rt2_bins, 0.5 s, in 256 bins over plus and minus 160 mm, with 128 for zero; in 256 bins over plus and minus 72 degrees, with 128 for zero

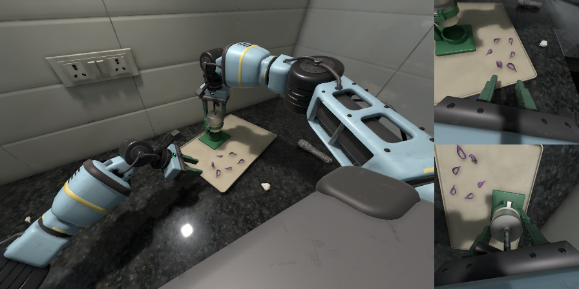R 660 -276 150, 1 -1 -100, 74 68 0, 67. L 490 -118 77, -7 -73 -68, -100 10 -1, 40. Base. Head -27 45. Camera 168 -37 513, 63 -32 -71, -46 -89 0

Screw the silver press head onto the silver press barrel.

0 128 128 128 128 128 121 116 128 128 128 128 128 128 162 128 128 128 128 128
